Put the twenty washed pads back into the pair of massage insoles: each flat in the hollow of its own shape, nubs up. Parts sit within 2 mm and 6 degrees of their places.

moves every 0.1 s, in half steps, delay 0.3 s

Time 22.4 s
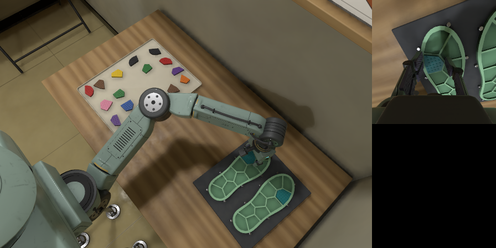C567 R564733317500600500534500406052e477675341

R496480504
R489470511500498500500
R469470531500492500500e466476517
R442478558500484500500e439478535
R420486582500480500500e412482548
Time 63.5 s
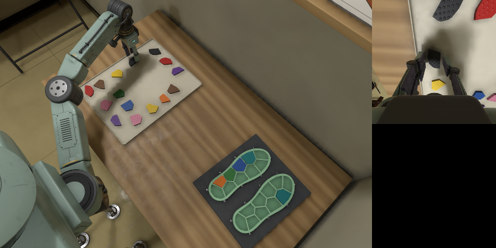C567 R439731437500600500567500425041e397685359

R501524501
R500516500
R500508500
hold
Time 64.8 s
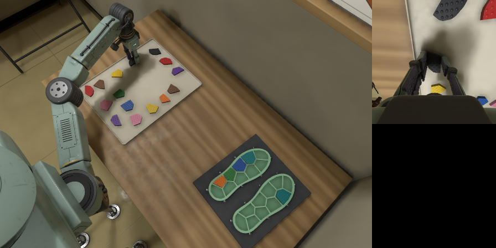C567 R439736437500600500568500426033e396688359

R500490500500500500490e501488499
R501478499e504482499
R507462493500504500500e504476496
R518452482500508500500
R544458459500520500500
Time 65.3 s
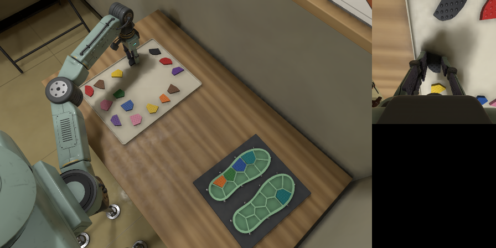C567 R439734437500600500568500426033e396687359

R571472435500532500500
R590488417499540501500e492492494
R597496407497544500500e497496497
R600500404499546499500e508498503
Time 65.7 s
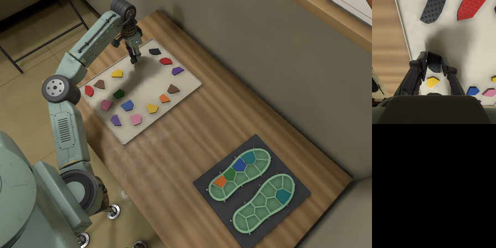C567 R446726431500600501560501420033e396683358

R602500404499546499500e521500507
R602500404497546500500e532500510
R604500403497548500500e540502512
R598500406499546499500e547502513
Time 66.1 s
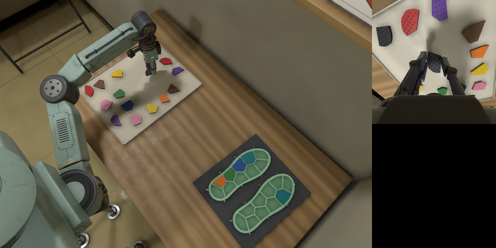C567 R468725410500600501528501404033e396681358

R600500404499546499500e554498512
R604502403499546499500e565498512
R602502404500546500500e575498510
R602500404500546500500e581500508
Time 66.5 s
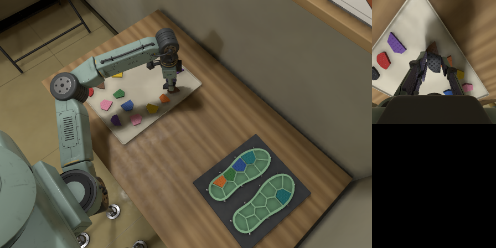C567 R490725389500600500494500400033e406681360

R598498406499546499500e585498503
R598500406499546499500e589500499
R600500407499546499500e595498494
R601500406500546500500e603502488
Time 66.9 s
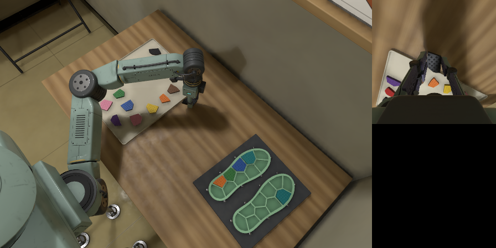C567 R511725369500600500461500408033e423680362

R600500407500544500500e602502481
R598502406499544499500e603502474
R600500404499546499500e608500464
R601500403500546497500e606502457
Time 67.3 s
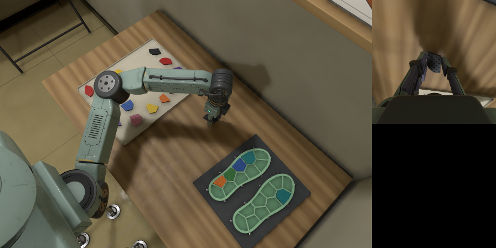C567 R532725349499600500433500426033e444680359

R601500406501546499500e605502447
R601500406501546499500e606502437
R601500406500546497500e599502430
R601500406500546497500e599502419
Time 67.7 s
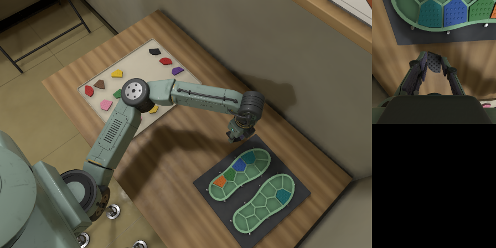C567 R550725332499600500414499448033e461681353

R601500406500546497500e598504406
R594500410500542497500e590504400
R590502417500540497500e580504393
R577504430500534497500e566504399
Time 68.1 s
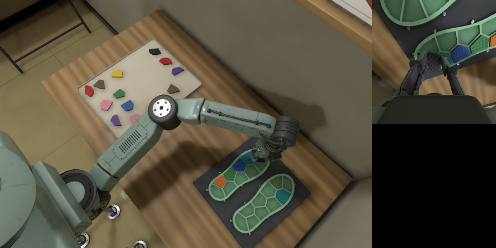C567 R574725309499600500401499484033e489681332

R564510442501528499500e551506404
R548514458501520499500e534508424
R533518471500514497500e523508449
R518514487500508497500
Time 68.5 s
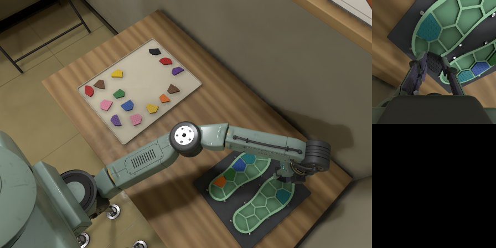C567 R590726294499600500400499509033e504682310

R509508497
R503502500
hold
hold
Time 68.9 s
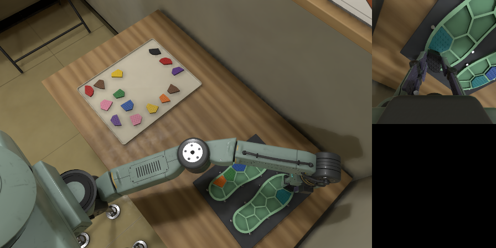C567 R595729289500600500401500516033e507684302

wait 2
R500504500500502500500
R500510500
R500514500
R501516501
R501512501
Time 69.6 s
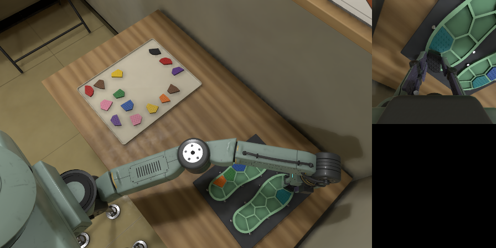C567 R595730289500600500401500517033e507684303

R500510500
hold
R500504500
hold
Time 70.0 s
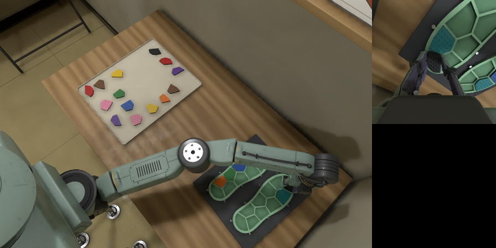C567 R595733290500600500401500517033e507686304

hold
hold
R500502500500500500510
R500502500500500500506
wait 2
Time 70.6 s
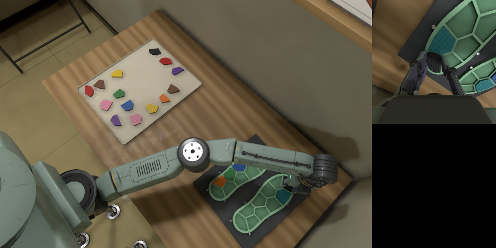C567 R595733289500600500401500517033e507686304

R500498500
R500492500
R496482504500498500500
R490470510500496500500
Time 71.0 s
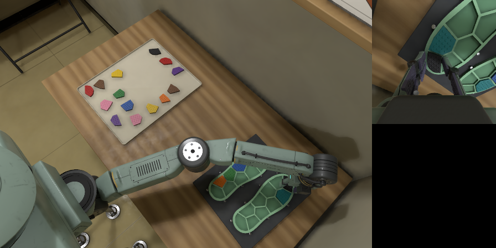C567 R595733290500600500401500517039e507686304

R474468531500486500500
R454476559500474500500
R434488584500464500503e440488610
R423496599500456500500e430490614
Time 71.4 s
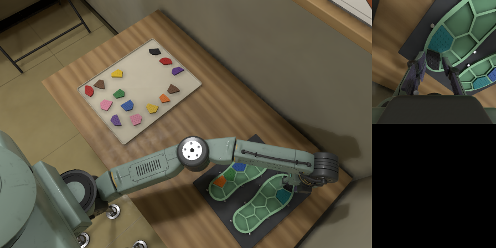C567 R594729291500600500401500515039e505683308

R417500601499454501500e420496607
R417500604499454501500e419498594
R417500604499454501500e415498584
R416500606500452503500e415498573
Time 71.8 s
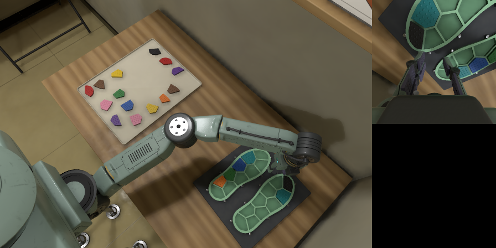C567 R582726306501600501400501492042e495682325

R416500603500452503500e416496563
R417500604499452501500e413500557
R417500604499454501500e412502550
R416502606499454501500e413500543
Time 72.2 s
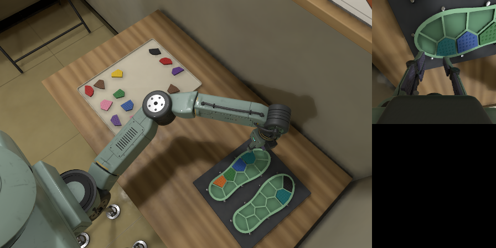C567 R562726330501600501410501455042e472681347

R416500603499454501500e418500536
R417500601501452501500e419498529
R419500603501454501500e425500524
R417500604501454501500e425496518
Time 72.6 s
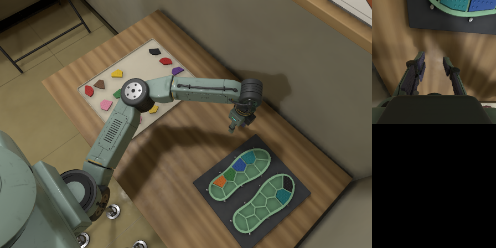C567 R545726352501600500430500428042e454681357

R419500603499454501500e432498514
R419500603499454501500e436500510
R417500604500454500500e441502508
R417500601501454501500e448498504
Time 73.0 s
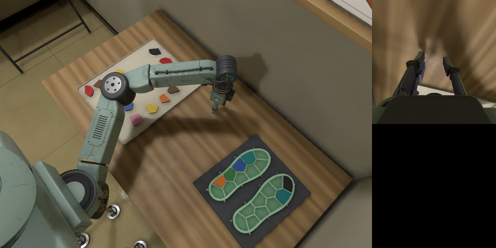C567 R530726370500600500454500411042e442681360

R419500600501454501500e459502504
R419500600501454501500e465500501
R423504596500456500500e473502501
R429510590500460500500e482504501
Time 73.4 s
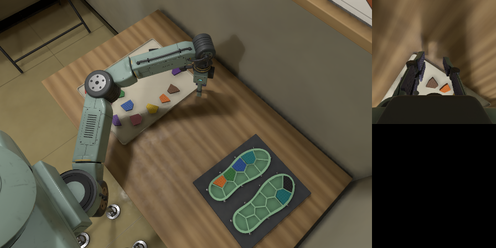C567 R511726395500600500491500400042e427681362

R440516576501466501500e486508500
R453520558501474501500e494510503
R473518535501484501500e494510500
R487514518503492500500
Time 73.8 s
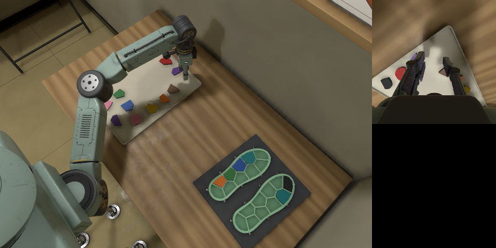C567 R497727412500600499518499402042e423682362

R496506507
R499502501
R500500500500500500500
hold
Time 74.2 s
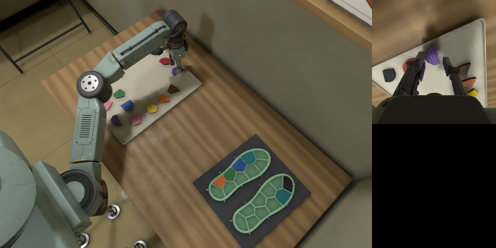C567 R490731421500600500532500405042e422684363

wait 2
R500508500500498500500
R499516501
R499522501
R500520500
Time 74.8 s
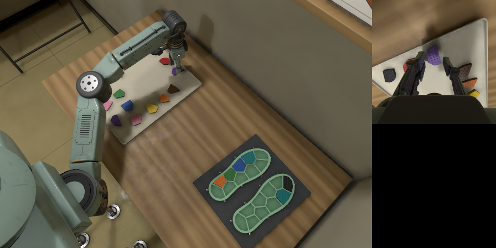C567 R490731421500600500532500405042e422684363

R500516500
R500508500
hold
R500500500
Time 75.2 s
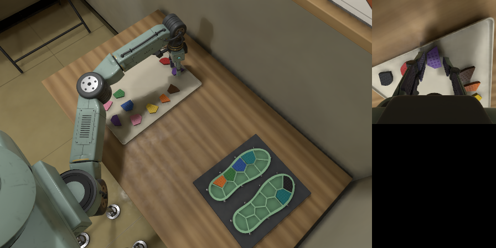C567 R489735421500600500533500406042e421687363

R500500500500500500484
hold
hold
hold
hold
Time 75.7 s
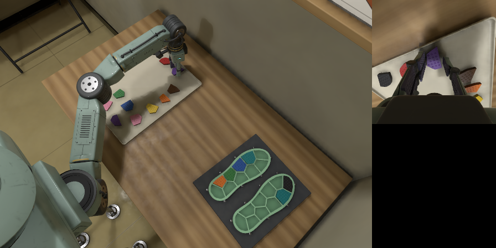C567 R489736421500600500533500406037e421687363

hold
hold
R500500500500500500490
hold
hold
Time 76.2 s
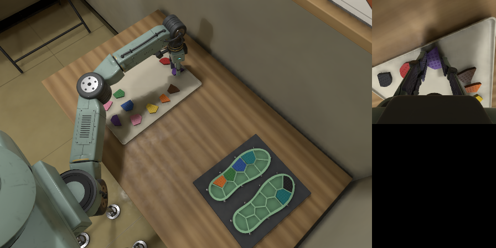C567 R489736421500600500533500406033e421687363

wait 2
R500490500
R501478499
R504462490500506500500
R509452477500514500500e500472494
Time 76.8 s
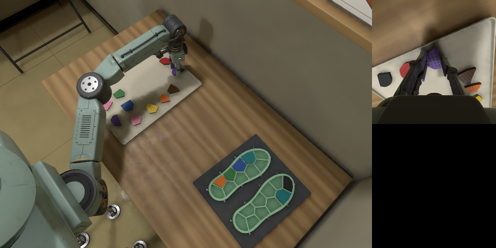C567 R489735421500600500533500406033e421687363

R523458446500532500500e487472493
R536470414500550500500e483484497
R547488391499564501500e483494497
R552498382499570501500e493496499
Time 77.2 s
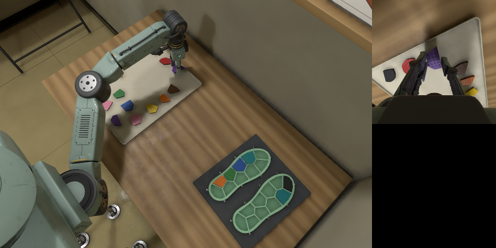C567 R492727416500600500522500402033e420682362

R556500374499574501500e503502500
R555500376497572500500e513506501
R556500374497574500500e524504502
R556500374497576500500e535504502
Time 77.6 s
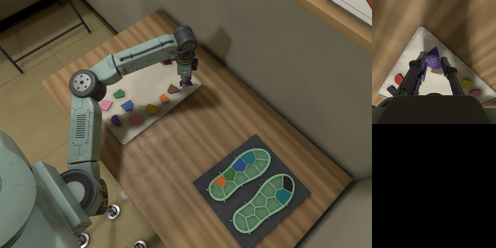C567 R502725392500600501473501404033e418681362

R555500373497576500500e544508502
R555502373499574501500e555504499
R556500374499574501500e564502496
R556500374497574500500e569502493
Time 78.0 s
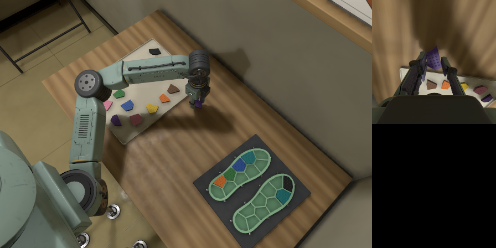C567 R513725366500600500428500431033e425682362

R555500376499574499500e572506491
R555500376499574499500e581504485
R555500376500572500500e586504479
R553500377500572500500e589506474
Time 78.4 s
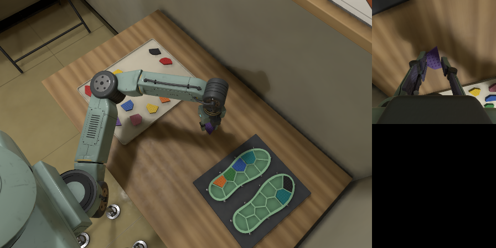C567 R525725340500600500402500478033e439682361

R553500377499572499500e591504467
R553500377497572500500e584476457
R553502377497572500500e588472447
R553500377499572499500e589488443
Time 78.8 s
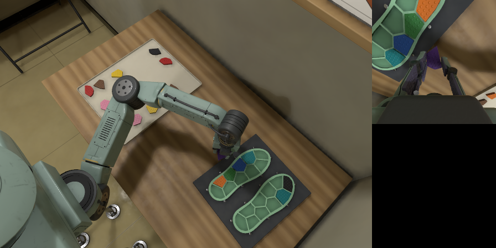C567 R536725313500600501405500531033e458682355

R552500382499570499500e591506438
R547500391500564500500e581506437
R542506406499556499500e568506441
R534510424500546497500
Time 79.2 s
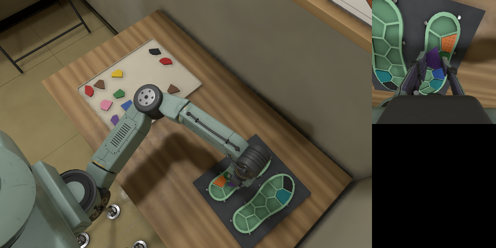C567 R547725288499600500433500574033e477679343

R524516445500532497500
R516516462499522499500
R510512482499512499500
R506506492500506500500
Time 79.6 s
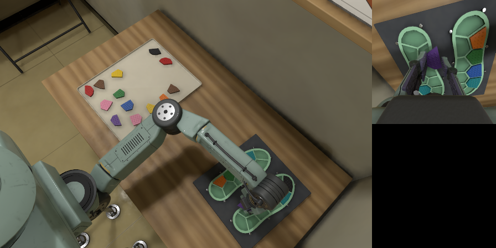C567 R554727271500600500463499593033e490681332

hold
hold
hold
hold
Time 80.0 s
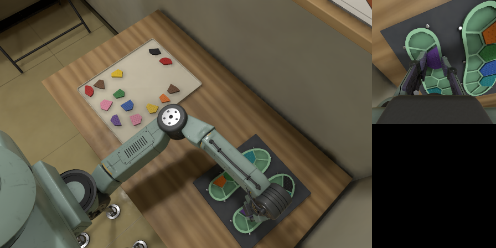C567 R556729268500600500468500595033e492682330

hold
R500506500
R500512500
R499516501
R499516501
R500514500
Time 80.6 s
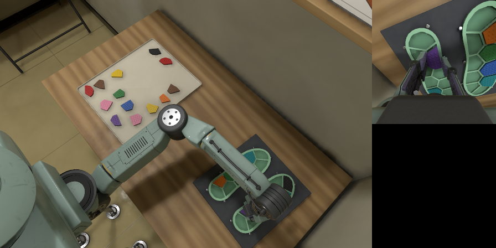C567 R556730268500600500468500595033e492683330

R500510500
R500510500
hold
hold
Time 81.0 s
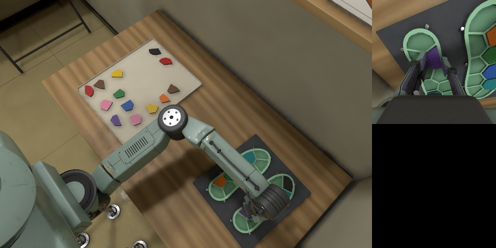C567 R556732268500600500468500595033e492684330

R500504500500498500500
hold
hold
R500504500500500500510
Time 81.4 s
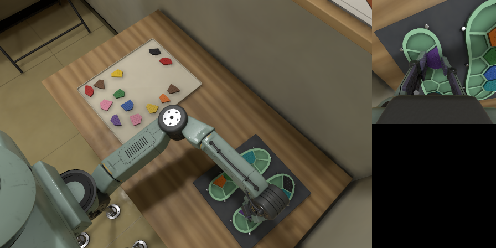C567 R556733268500600500468500595033e491685331

R500504500500500500506
hold
hold
R501502499
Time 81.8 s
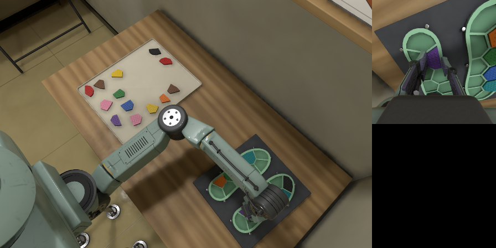C567 R555733268500600500467500594038e491685331

R501496499
R499488499e500488497
R491476503500496500500e491478503
R480468514500490500500
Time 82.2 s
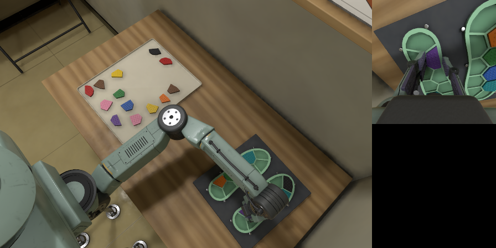C567 R556733268500600500467500594039e491685331

R453472538500476500500
R425482560500462500515e432486565
R403490576500450500500e406486579
R391496583499444501500e391490580
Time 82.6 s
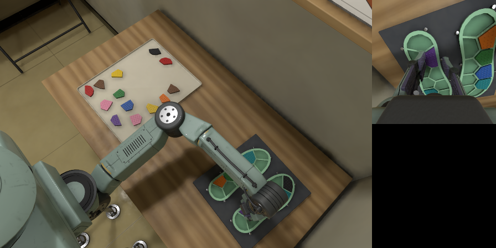C567 R551727272500600500459500591039e487681334

R389500584500444503500e384494573
R388500586500444503500e375496564
R389500584500444503500e368498554
R389500584500442503500e357498546
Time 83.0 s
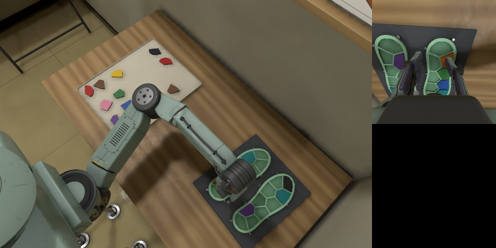C567 R532726286501600500432501573054e471679347

R389500584500442503500e353502533
R388502586500442503500e346506520
R388502586500444503500e342510508
R389500584500444503500e343512492
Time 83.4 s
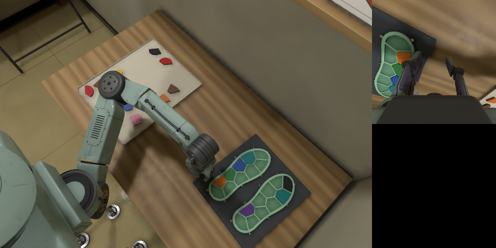C567 R509726304501600500408501540054e443679359

R388500586500442503500e340516478
R389500584500444503500e340496455
R389500584500444503500e345480434
R388498586501442501500e352490424
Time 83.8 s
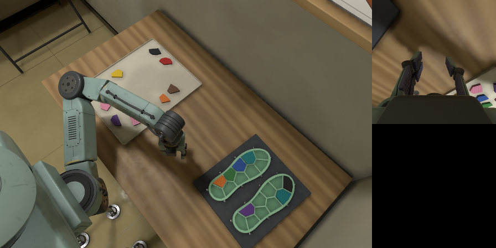C567 R486726321501600500400501500054e410681361

R391500583500444500500e375510424
R388500586501442501500e389508419
R386500587500442503500e403480407
R391500586500444503500e423478413
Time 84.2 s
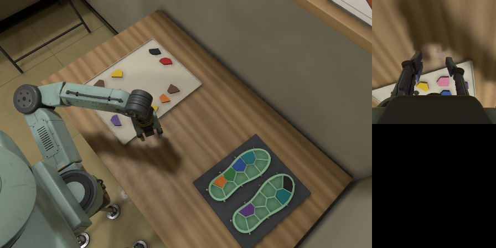C567 R460726341501600500410501456054e371681345

R392500584501444501500e438496426
R391502583501444501500e449506437
R398506579501448501500e461508449
R410512569501454501500e475506463
